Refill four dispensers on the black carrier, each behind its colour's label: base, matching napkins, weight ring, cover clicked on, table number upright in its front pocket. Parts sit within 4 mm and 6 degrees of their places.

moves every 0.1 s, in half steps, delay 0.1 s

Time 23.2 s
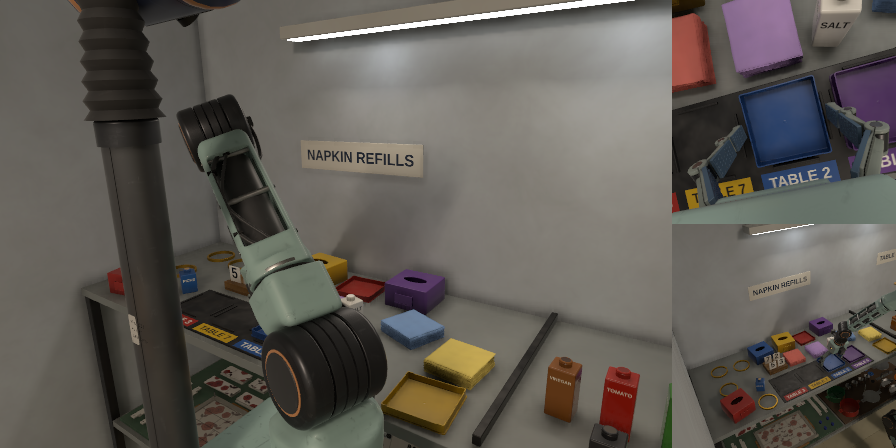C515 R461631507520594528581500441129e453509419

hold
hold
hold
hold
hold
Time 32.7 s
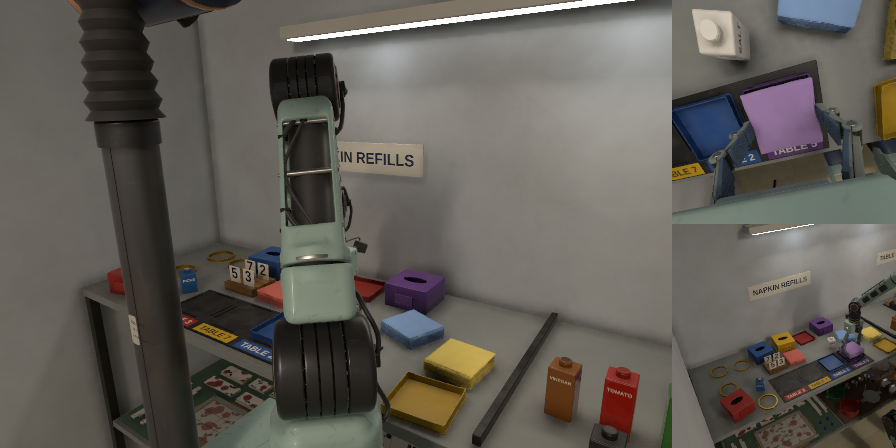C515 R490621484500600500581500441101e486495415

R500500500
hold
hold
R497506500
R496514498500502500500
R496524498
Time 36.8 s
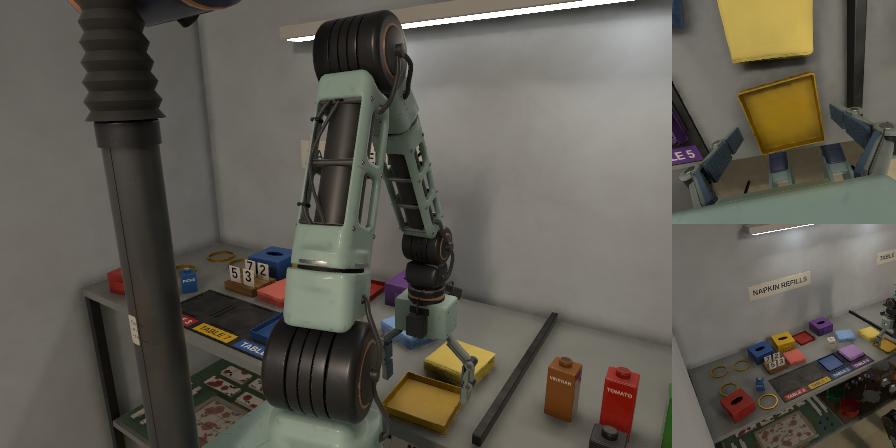C515 R532629437500600500585500447138e504486396

hold
R499510499
R499520496
R500524497
R500518500
R499510501
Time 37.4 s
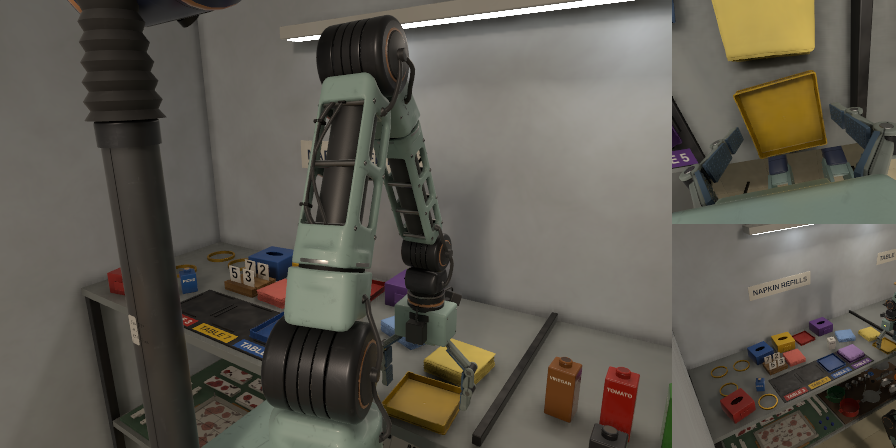C515 R532632437500600500585500447138e505488399

hold
hold
R500500500500500500477
hold
hold
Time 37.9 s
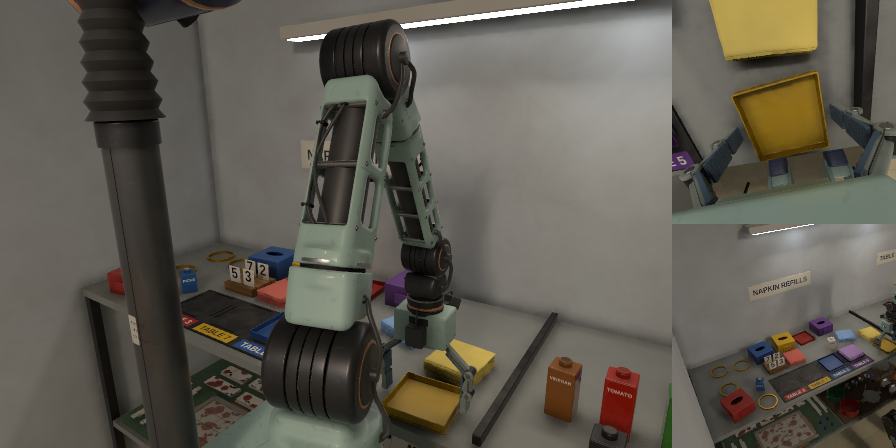C515 R532634437500600500585500447136e506488400

hold
hold
hold
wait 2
R500484500
R500464500
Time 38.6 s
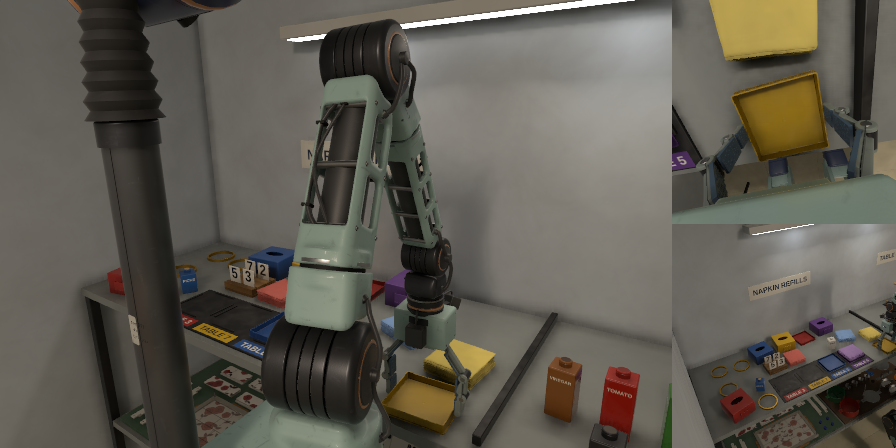C515 R532634437500600500585500447119e506488400

R500442500
R500434500
R501446499500500500500
R501468499
R501484501
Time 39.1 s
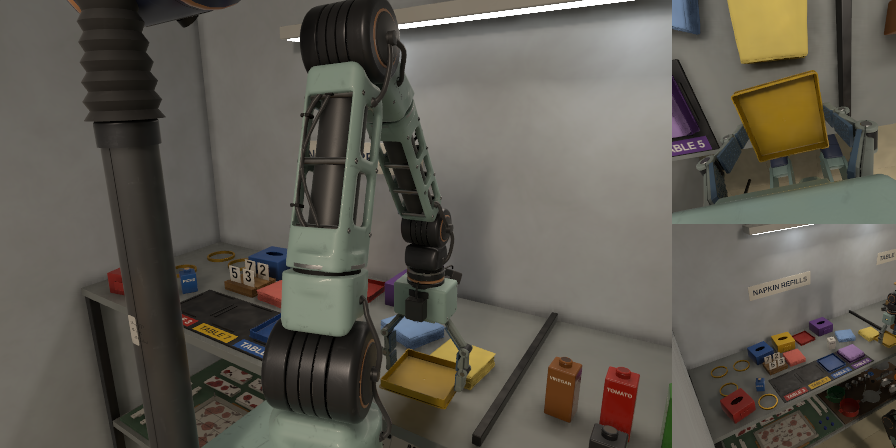C515 R532620437500600500585500447119e501483389

hold
hold
hold
B500501500
B500503500
B500507500
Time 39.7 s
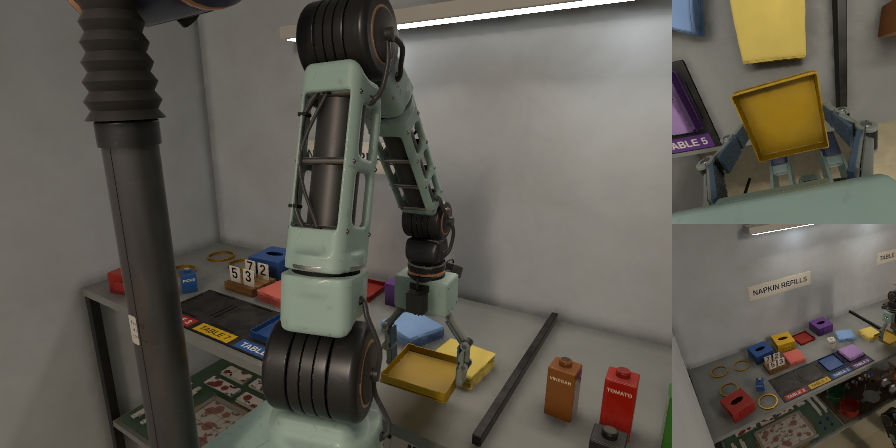C515 R532618437500600500585500447119e500483387

B500510500
B500514500
B500517500
B500520500
B500523500
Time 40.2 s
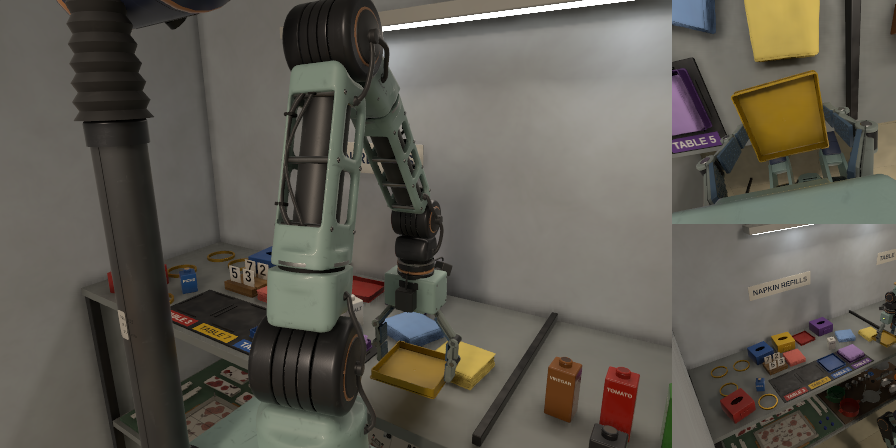C515 R527618441500600500585500447119e495483391

B499526500
B499528500
B500531500
B500533501
B500534501
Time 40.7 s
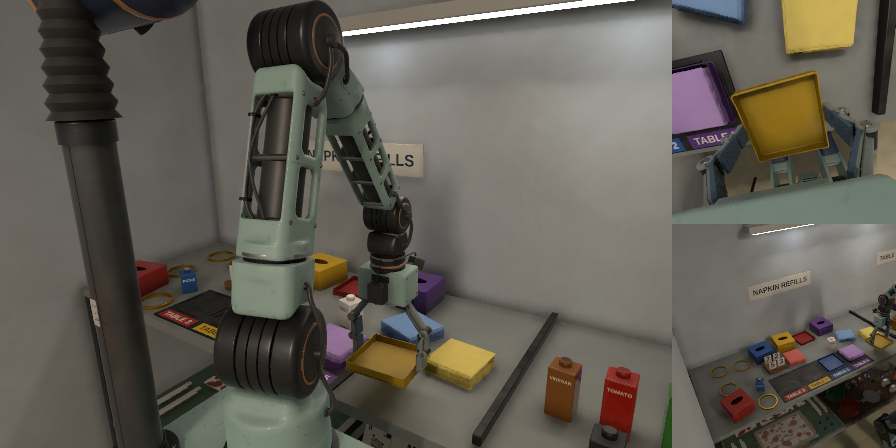C515 R515618449500600500585500447119e483483399

B500536500
B500538500
B499538500
B499539500
B500539500
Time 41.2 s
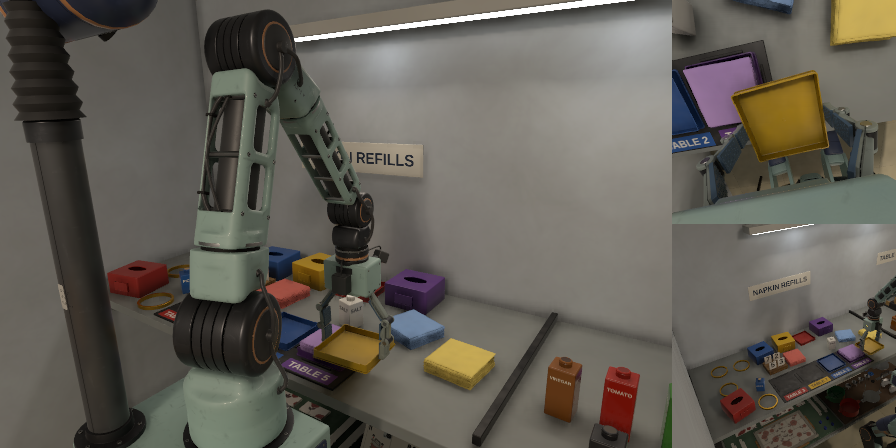C515 R499618461500600500585500447119e467483411

B500539500
B500539500
B500538500
B500537501
B499535501
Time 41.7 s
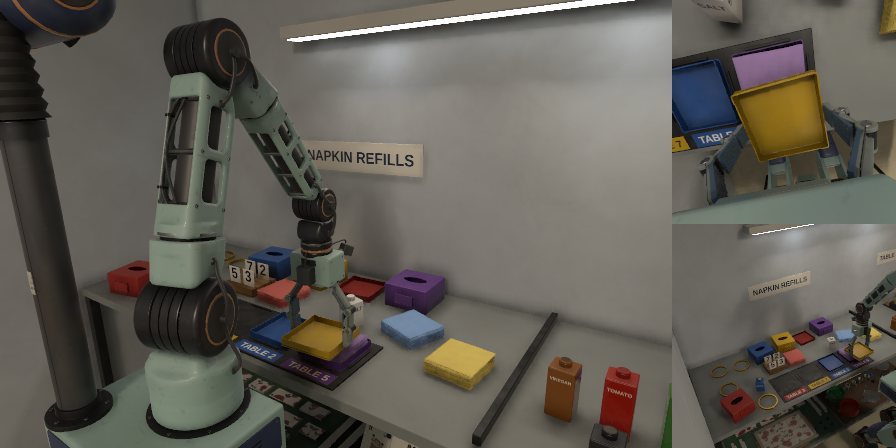C515 R482618473500600500585500447119e450483423

B499534500
B500532500
R500500500 B500530500
B500527500
B500524500
